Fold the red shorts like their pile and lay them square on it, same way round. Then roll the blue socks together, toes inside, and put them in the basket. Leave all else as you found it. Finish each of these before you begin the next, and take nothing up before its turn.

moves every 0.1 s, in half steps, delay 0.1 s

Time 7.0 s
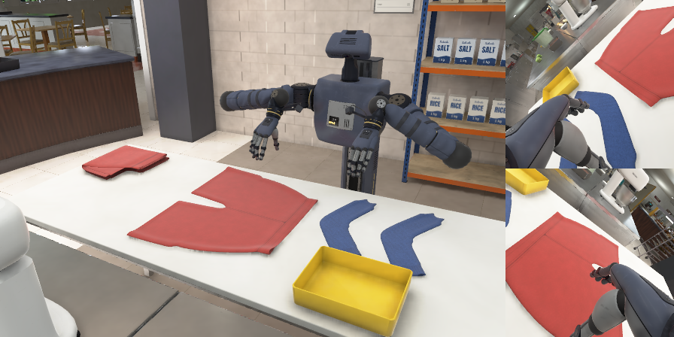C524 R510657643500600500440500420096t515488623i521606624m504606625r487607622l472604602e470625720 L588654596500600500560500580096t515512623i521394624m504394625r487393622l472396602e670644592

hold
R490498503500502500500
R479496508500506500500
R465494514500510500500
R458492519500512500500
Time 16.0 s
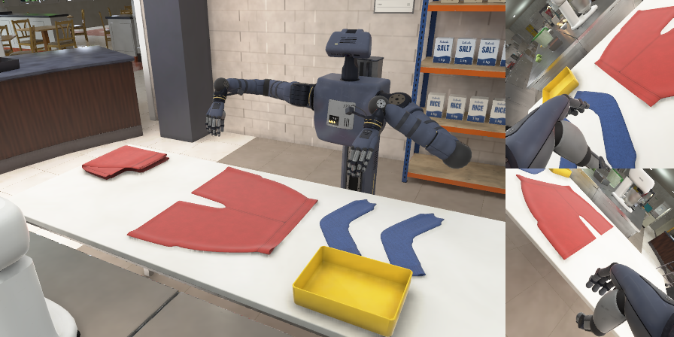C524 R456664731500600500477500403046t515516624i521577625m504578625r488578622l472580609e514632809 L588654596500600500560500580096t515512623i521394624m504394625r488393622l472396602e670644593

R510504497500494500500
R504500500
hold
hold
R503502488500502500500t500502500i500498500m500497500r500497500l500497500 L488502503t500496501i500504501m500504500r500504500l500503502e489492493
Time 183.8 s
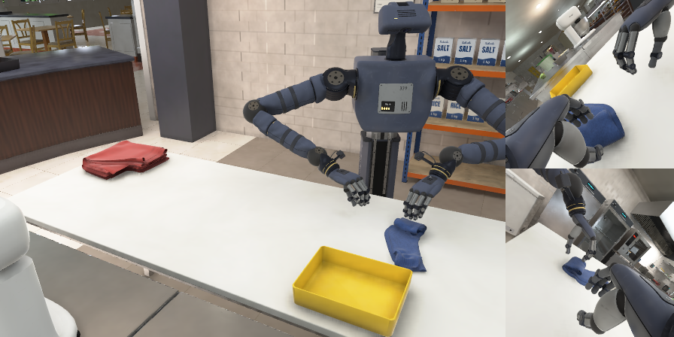C524 R587681582531588465559453434038t515520624i521573626m504573625r487574622l472576609e498619657 L627682560479597485578526557047t515484624i521422625m504422625r488422622l472419610e734636599

L500526500498500502500
L498524500498500502500
L498522498498500502500
L498518498498500502500
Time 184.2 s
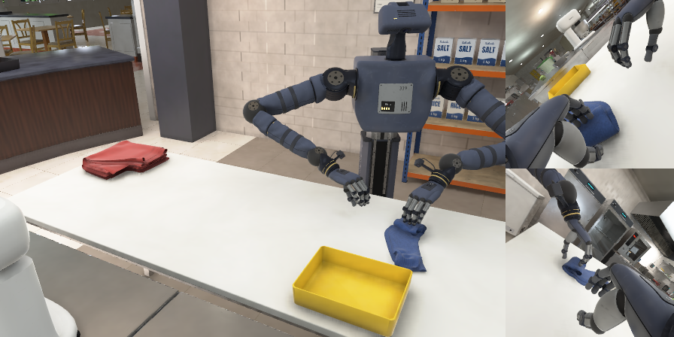C524 R587681582531588465559453434038t515520624i521573626m504573625r487574622l472576609e498619657 L627688560477596483578528556047t515484624i521422625m504422625r488422622l472419610e734639601

L498514498498500502500
L498508500
hold
hold
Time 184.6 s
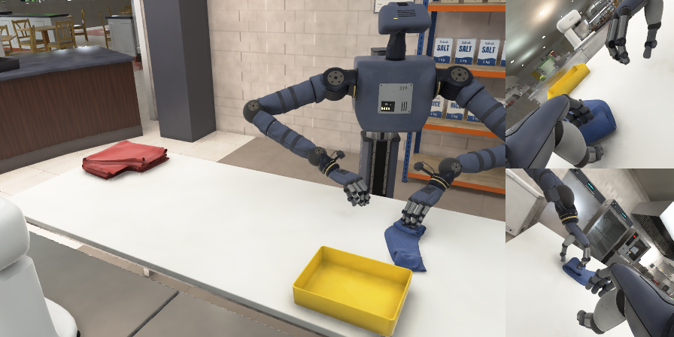C524 R587681582531588465559453434038t515520624i521573626m504573625r487574622l472576609e498619657 L626689559476596483578529556047t515484624i521422625m504422625r488422622l472419610e733640602

hold
L502502500t500495500i500505500m500505500r500505500l500504500
hold
L502504502t500495500i500505500m500505500r500506500
L502502502498500502500t500496500i500505500m500505500r500506500l500504500
L502502502t500496500m500505500r500506500
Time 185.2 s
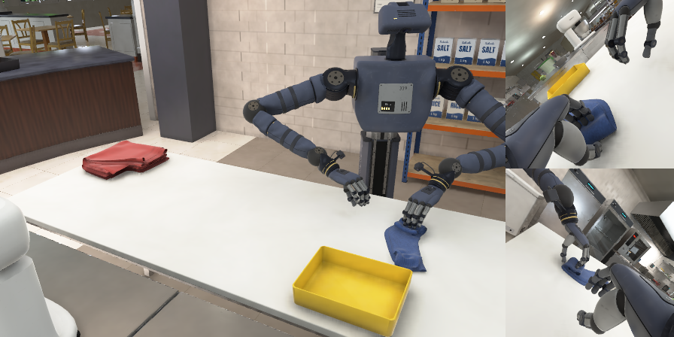C524 R587681582531588465559453434038t515520624i521573626m504573625r487574622l472576609e498619657 L627690560476595482577530556036t515479624i521428625m504428625r488429622l472424610e734640603

L502502502i500505500m500505500r500506500l500504500
L502504502t500496500i500505500m500505500r500506500l500504500
L502504502498500502500t500496500i500505500m500505500r500506500l500505500
L504502502496500504500t500496500i500505500m500505500r500506500l500505500
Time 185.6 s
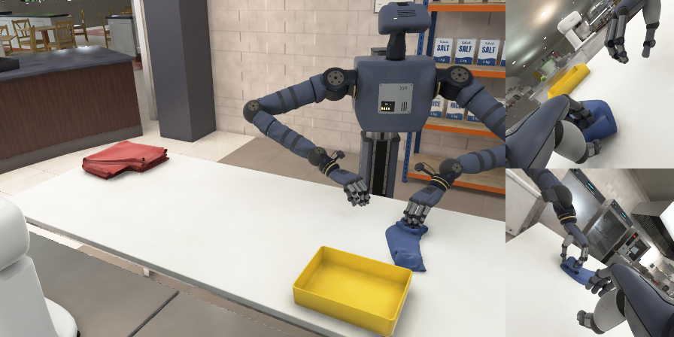C524 R587681582531588465559453434038t515520624i521573626m504573625r487574622l472576609e498619657 L627690560475595482577531556025t515474624i521433625m504434625r488437622l472429610e735641604

L504502504495500509500t500496500i500505500m500505500r500506500l500505500
L504504504493500511500t500496500i500505500m500505500r500506499l500506500
L506504503493500511500t500496500i500506500m500506500r500506499l500506500
L506504503491500513500t500496500i500506500m500506500r500506500l501506500
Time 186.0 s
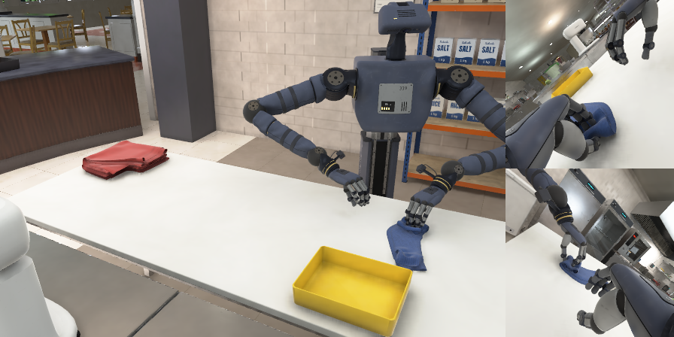C524 R587681582531588465559453434038t515520624i521573626m504573625r487574622l472576609e498619657 L628690560468592477575539554016t515470624i521438626m504440626r488444622l472437610e737644608

L504504504488500515500t500496500i500507499m500506499r500505500l501506500
L507504505486500520500t500495500i500508499m500507499r500505500l500506500
L507506505484500522500t500495500i500507499m500507499r500506499l500506500
L506506503t500498499i500507499m500507499l500506500
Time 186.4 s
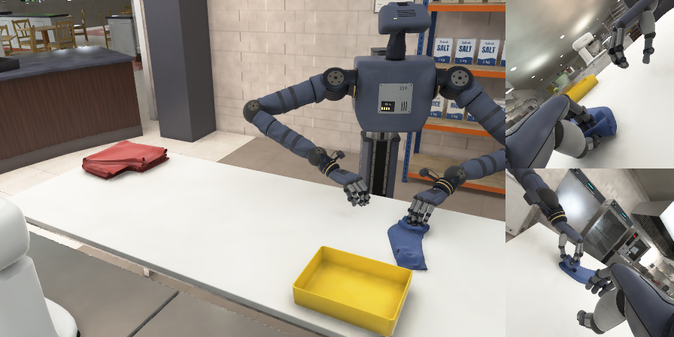C524 R587681582531588465559453434038t515520624i521573626m504573625r487574622l472576609e498619657 L628690561455583468568555548008t514467625i522443627m503445627r487450622l472445610e739651619

L502506502496498504500i500508499m501508499l500506500
L500506498t501489497i499508497m501505497l500505499
Lt503471490i498515493m501508495
Lt506457479i497522488m501512492r500502500
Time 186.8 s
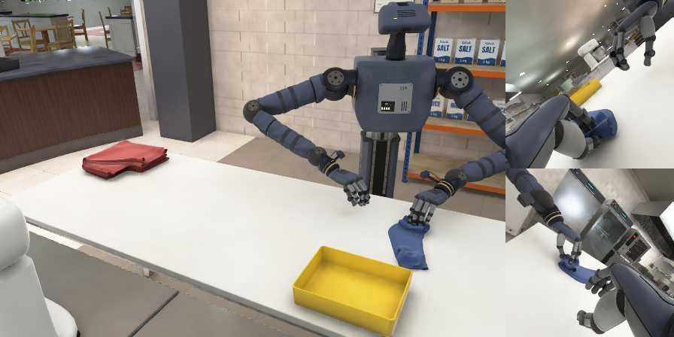C524 R587681582531588465559453434038t515520624i521573626m504573625r487574622l472576609e498619657 L628690561454583467567556548006t515467624i521445626m504446626r487451622l472451609e739652621

Lt506455476i498526487m501515492
hold
Lt506457476
Lt507457475i498529486m504516492
